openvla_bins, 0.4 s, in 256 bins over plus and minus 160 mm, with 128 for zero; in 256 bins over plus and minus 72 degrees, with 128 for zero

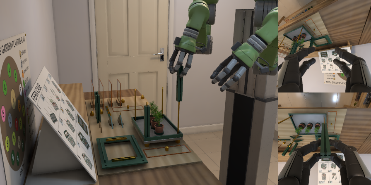R 151 -82 1115, -33 93 15, 26 25 -93, 13, tips 19 -13 146, 18 16 146, -18 5 142, -18 -5 142. L 266 -37 913, -63 71 32, -19 26 -95, 52, tips 18 34 147, 18 -33 146, -18 -33 146, -18 34 146. Base. Camera 550, -1 -96 -27

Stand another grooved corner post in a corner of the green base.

128 162 137 128 128 128 0 128 128 128 128 128 128 128 128 128 128 128 128 128 128 128 128 128 128 105 128 128 128 128 128 128 128 128 128 128 128 128 128 128 128
